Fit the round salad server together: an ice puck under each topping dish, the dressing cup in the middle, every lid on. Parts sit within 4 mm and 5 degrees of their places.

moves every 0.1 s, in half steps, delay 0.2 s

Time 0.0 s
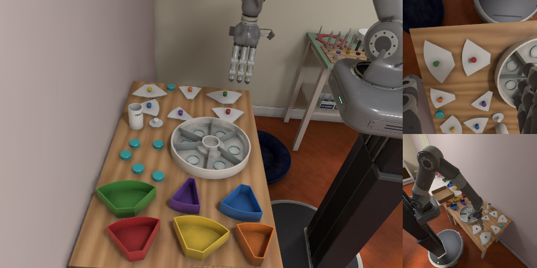C540 R553644529500600500489500401152t500408676i530590678m500590678r470590678e600495493

hold
Ri500503499r500503499
Ri500513494r500513494
Ri500520490r500520490
Ri500528483r500528483
Ri500522485r500522485
Ri500512491r500512491
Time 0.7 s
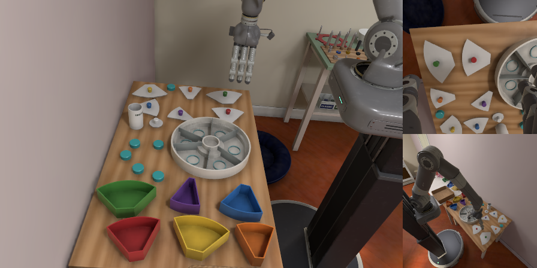C540 R553644529500600500489500401152t500408676i530601673m500590678r470601673e600495493

Ri500506494r500506494
hold
Rt500501500m500499500
R497500497t500509500m500491500
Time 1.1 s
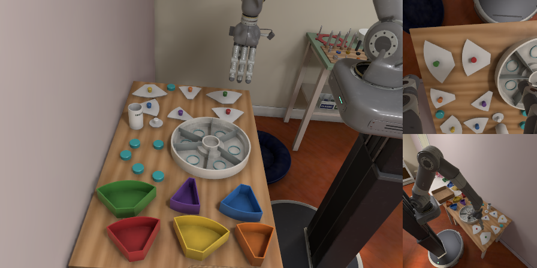C540 R553644529500600500489500401152t500407676i530622660m500590678r470622660e600495493

R492500494500498500500t500512500m500488500
R473500484500492500500t500511500m500489500
R451500468500486500500t500509499m500490499
R431500454500480500500t500508499m500490499
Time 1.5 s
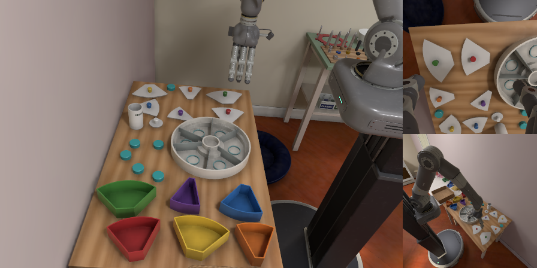C540 R553644529500600500490500401143t500415677i530619662m500582679r470619662e600495493

R417500444500476500500t500507499m500489499
R412500439500474500500t500506500m500488500
R408500441500474500500t500507500m500487500
R408500441500476500500t500508500m500487500
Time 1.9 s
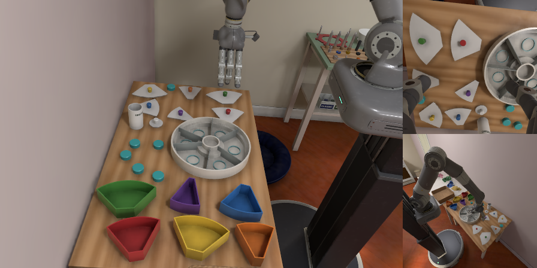C540 R536644518500600500507500400118t500426676i530619662m500567678r470619662e593498490

R410500442500476500500t500509500m500487500
R410500440501474502500t500509500m500488500
R410500440501474502500t500509500m500488500
R410498442501474502500t500509500m500488500
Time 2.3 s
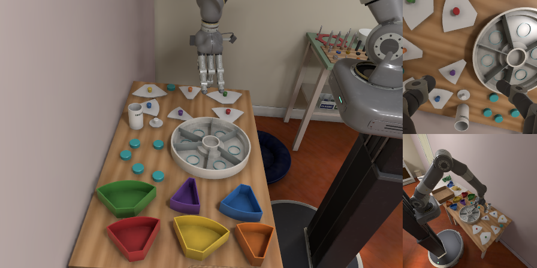C540 R515644504501600500526500404094t500434676i530619662m500551678r470619662e582503487

R410500440500474500500t500510500m500489500
R410500440500474500500t500510500m500495500
R410500440501474502500t500510500m500496500
R410502440499474503500t500511500
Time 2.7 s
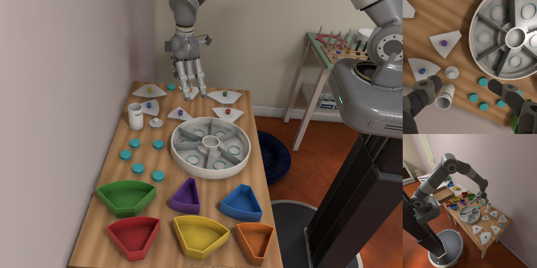C540 R495644491501600500546500411071t500444676i530619662m500538678r470619662e571510482

R410504440499474503500t500512500
R411522444501476502500t500512500
R410548442501476502500t500502499i500505496m500494499r500505496
R418576446501476502500t500503500i500506495m500499500r500506495
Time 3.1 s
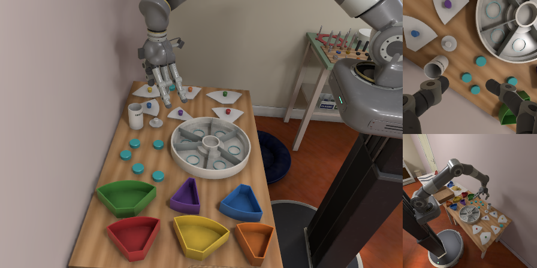C540 R475644477500600500563500422056t500456676i530619662m500536678r470619662e560521477

R431596454501480502500t500503499i500505496m500496499r500505496
R454604469501488502500t500509499i500499500m500491498r500499500
R476604485501494502500t500501500i500501499m500499500r500501499
R490602495t500501500i500503497m500505501r500503497
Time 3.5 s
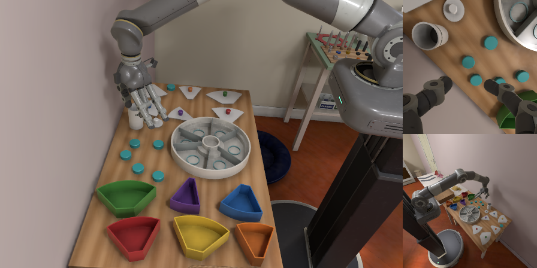C540 R458662466501600500574499433048t500461676i530623658m500532677r470623658e546545469

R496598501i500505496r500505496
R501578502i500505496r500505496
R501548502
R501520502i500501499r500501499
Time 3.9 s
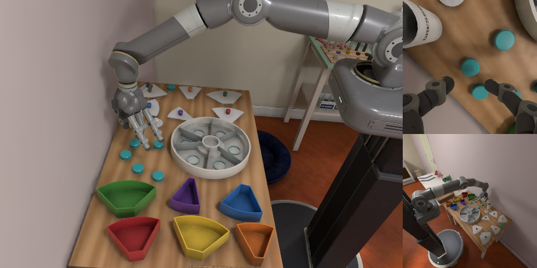C540 R456684465501600500576499435048t500463675i530623659m500534678r470623659e542565466

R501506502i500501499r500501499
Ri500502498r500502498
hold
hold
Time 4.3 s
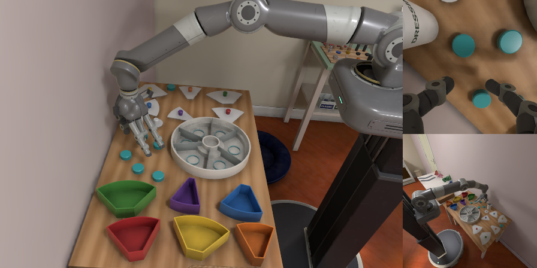C540 R456689465500600500576500434049t500463675i530623659m500535678r470623659e541570465

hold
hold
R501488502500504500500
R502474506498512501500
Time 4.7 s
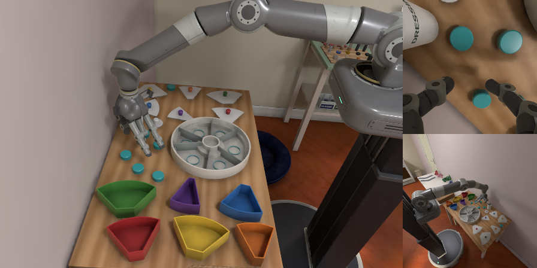C540 R456689465500600500575500434049t500463675i530623659m500535678r470623659e541570465

R507454515498532501500
R512442521498552501500
R514450529498568501500
R517474532497578499500
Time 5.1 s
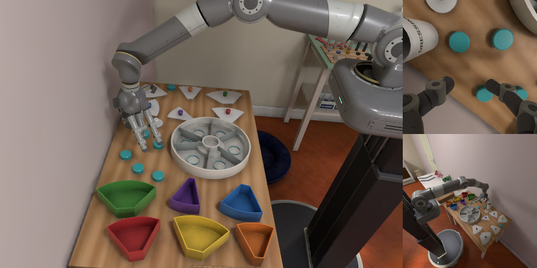C540 R457681467500600499562500422049t500463675i530623659m500535678r470623659e542564467

R518492534496582499500
R516500535496580499500
R515512533497576497500
R515528526497568497500
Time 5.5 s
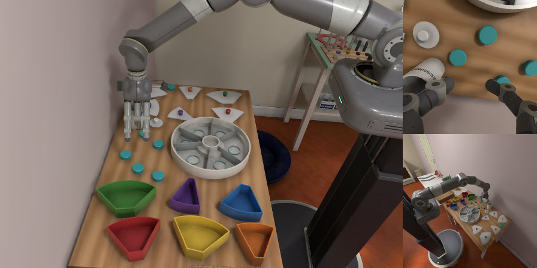C540 R460676473498600498514498401049t500463675i530623659m500535678r470623659e544554470

R510552518497546499500
R504566511498526501500
R502554506500512500500
R501532502
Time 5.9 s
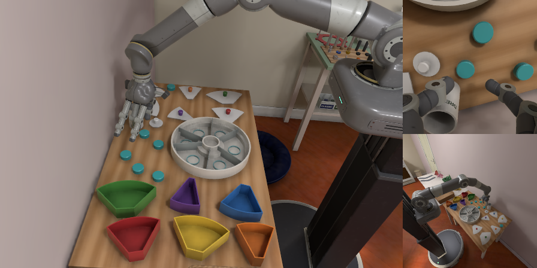C540 R463684479498600496463495407049t500463675i530623659m500535678r470623659e544557472

hold
R502504499
hold
hold
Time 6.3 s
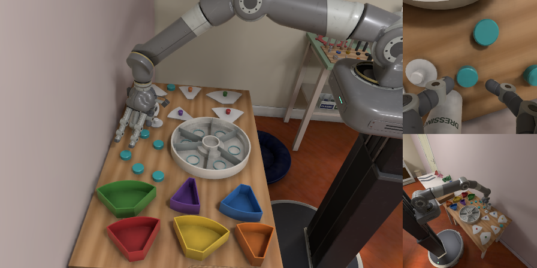C540 R463691480498600496460496408049t500463675i530623659m500535678r470623659e543563472

R501506502
R503514503
R503520503
R501522502t500503500i500502498m500496500r500502498
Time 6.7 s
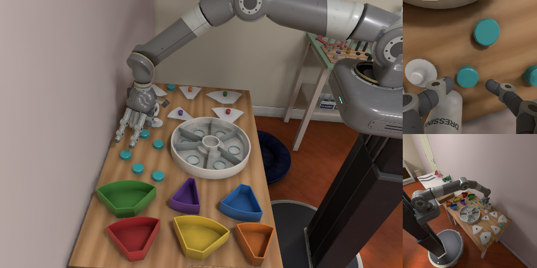C540 R463692480498600496460496408049t500463675i530623659m500535678r470623659e543564472

R500520500t500504500
R502512499m500496500
R500504500t500504500m500496500
Rt500504500m500496500
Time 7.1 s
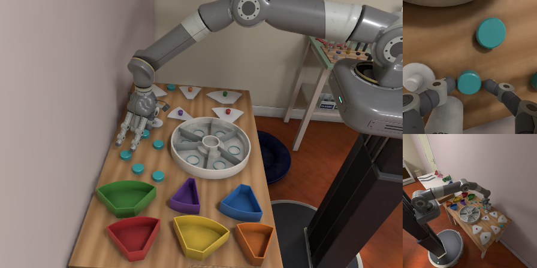C540 R464696480498600496460496408043t500465675i530622659m500532678r470622659e543568472

Rt500504500m500496500
Rt500504500m500496500
Rt500501500i500502498m500498500r500502498
Ri500499500m500497499r500499500
Rt500502500i500498502m500495499r500498502
R502490499i500498501r500498501
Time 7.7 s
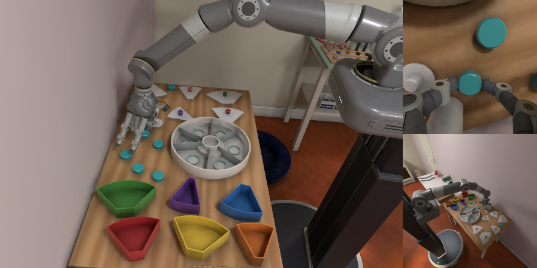C540 R464697480498600496460496408036t500469676i530622659m500529678r470622659e543568472

R506476500m500496499
R523452499t500503499i500500499r500500499
R546436493500502500500
R570446489500504500500
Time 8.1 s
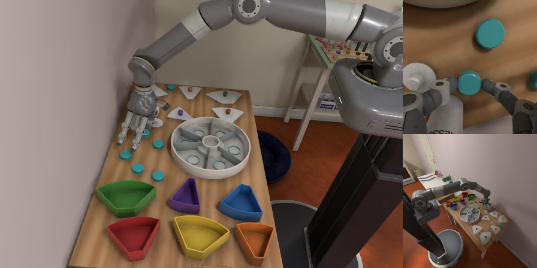C540 R464695480498600496460496408036t500469676i530617664m500528678r470617664e543565473

R590466486499504498500
R605484485499504498500
R614494482499506498500
R622498480499506498500
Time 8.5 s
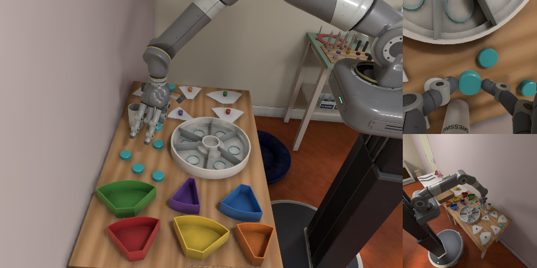C540 R476684478497600496459496409036t500469676i530613667m500528678r470613667e549543474

R623500481499506498500
R623500481499506498500
R623500481499504498500
R623500481499504498500
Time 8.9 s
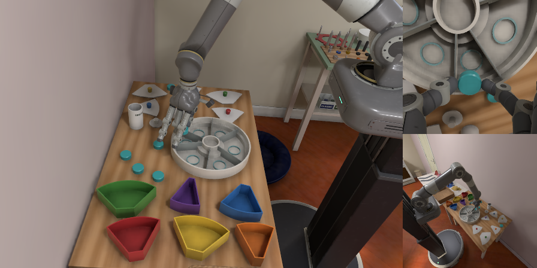C540 R505682474497600496454495411036t500469676i530612667m500528678r470612667e555527475

R623500481499506498500
R616500482499506498500
R608500482499504498500
R585502488
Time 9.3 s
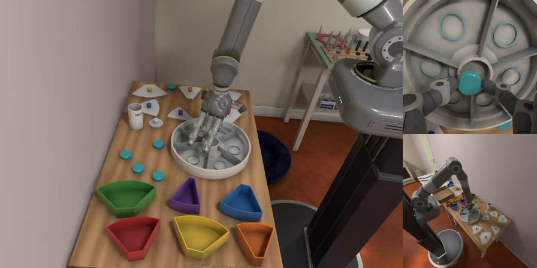C540 R533682470497600496451495413036t500469676i530612667m500528678r470612667e561518473

R552500493499502498500
R526500495
hold
hold
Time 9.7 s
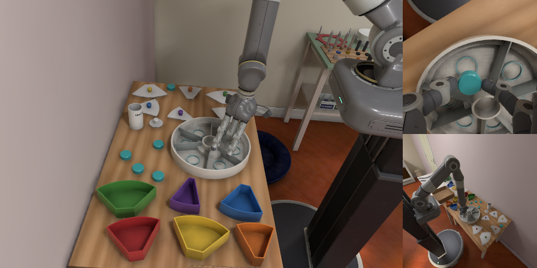C540 R551682467497600496449495414036t500469676i530612667m500528678r470612667e562515471

R500502500
R501508502
R499514503502500499500
R498522501
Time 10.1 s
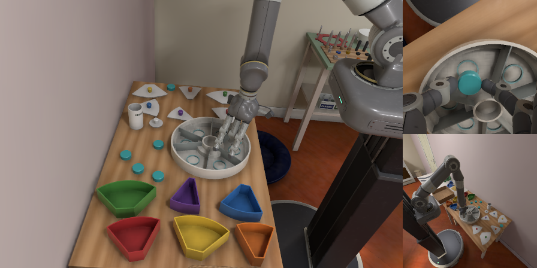C540 R552683467498600496448495415036t500469676i530612667m500528678r470612667e562515471

R500530500
R501530502
R500526500
R500522500
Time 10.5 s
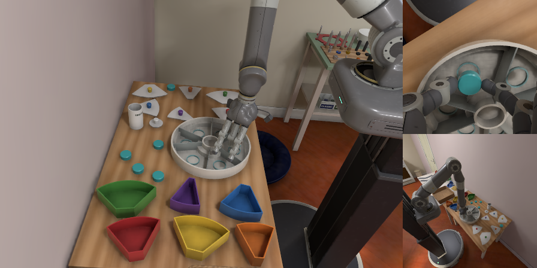C540 R552688467498600497448496414036t500469676i530612667m500528678r470612667e559520470

R500518500t500502500i500504497m500497500r500504497
R500512500t500501500i500502499m500499500r500502499
R500508500t500499500i500501500m500501500r500501500
Rt500498500m500502500
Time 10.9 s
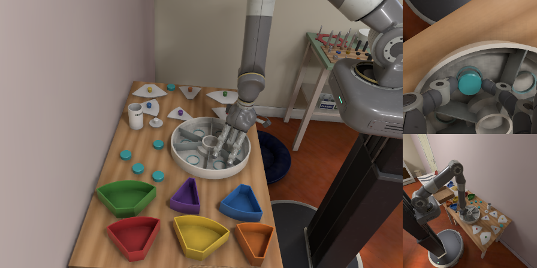C540 R552693467498600497448496415036t500469676i530612667m500528678r470612667e555525471

Rt500497500m500502500
hold
Ri500504497m500502500r500504497
hold
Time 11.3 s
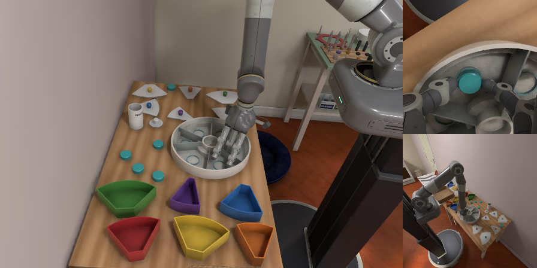C540 R552694467498600497448496415039t500467676i530612667m500530678r470612667e555526471

hold
hold
hold
R500490500
R500474500
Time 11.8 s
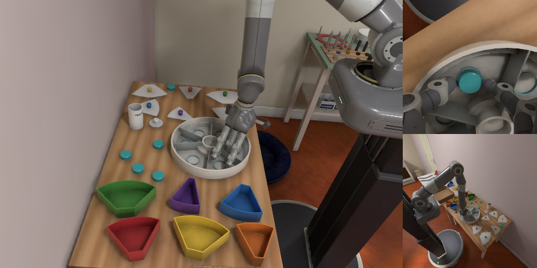C540 R552694467498600497448496415042t500466676i530616664m500531678r470616664e555526471

R502452499i500502499r500502499
R501438502t500497500i500505496m500503500r500505496
R495450510i500506495r500506495
R484472522500498500500
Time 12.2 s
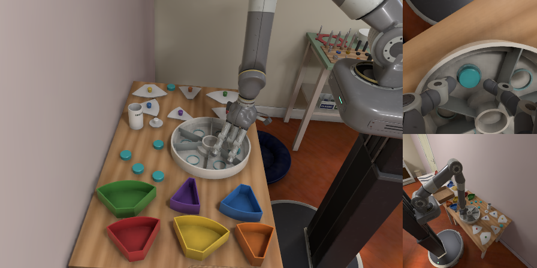C540 R552688467498600497448496414042t500466676i530616664m500532678r470616664e558520470

R466490548501496502500i500505496r500505496
R447498575501494504500
R439500593502492506500
R434500598502492506500i500503497r500503497
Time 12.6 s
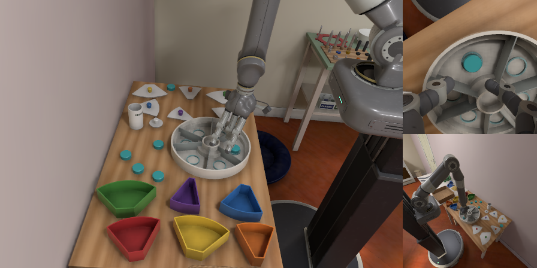C540 R548680473497600497450496414048t500463676i530622660m500535678r470622659e565513474

R433500601502494506500e520524565
R429500602503492508500
R430500600503492508500
R433500601504492507500
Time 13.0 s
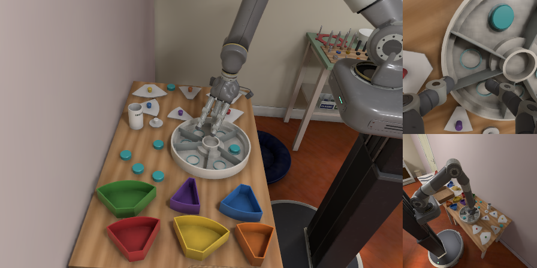C540 R536680491494600498455495411048t500463676i530623659m500535678r470623659e569518490

R433500601504492507500
R430500600503492508500
R432500599504492507500
R433500601504494507500
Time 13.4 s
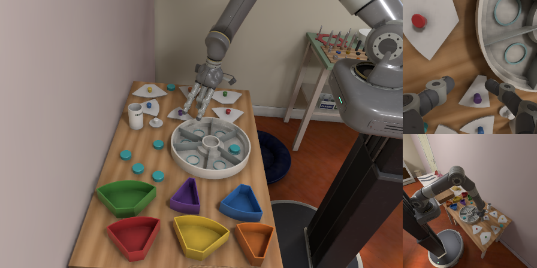C540 R520680514489599500461495408048t500463676i530622659m500535678r470622659e573526503

R430500600504494507500
R432504599504492507500
R435516594504492507500
R439526588504494507500
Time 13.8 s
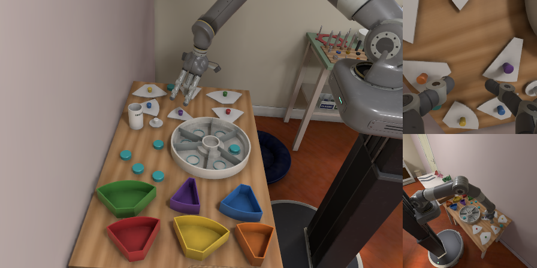C540 R503680540484599501467496406048t500463676i530622659m500535678r470622659e575539513

R446530578504494507500
R454530564504494507500
R460530556504496505500
R469524540503498503500
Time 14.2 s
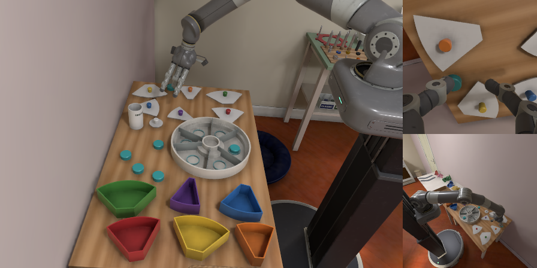C540 R489685560481598502473497404048t500463676i530622659m500535678r470622659e572560518

R481518524503498503500
R489508510
hold
R498498501
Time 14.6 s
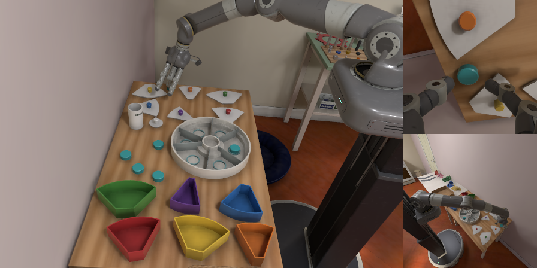C540 R483690569479598503475497403048t500463676i530622659m500535678r470622659e570578516

hold
hold
R500504500
R499512498
